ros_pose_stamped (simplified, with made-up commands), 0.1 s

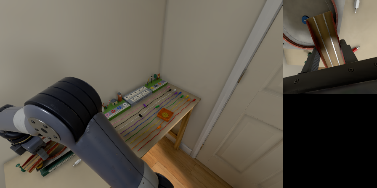R 482 243 899, -1 1 -100, -91 -43 0, 46. Base. Camera 6 97 1428, 59 -52 -62, -66 -75 0
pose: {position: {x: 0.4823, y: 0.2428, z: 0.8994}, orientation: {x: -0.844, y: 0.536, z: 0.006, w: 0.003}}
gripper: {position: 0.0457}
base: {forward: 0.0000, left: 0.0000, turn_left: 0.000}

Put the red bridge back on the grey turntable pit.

pose: {position: {x: 0.5271, y: 0.2167, z: 0.8936}, orientation: {x: -0.770, y: 0.638, z: 0.001, w: 0.002}}
gripper: {position: 0.0353}
base: {forward: 0.0000, left: 0.0001, turn_left: 0.000}
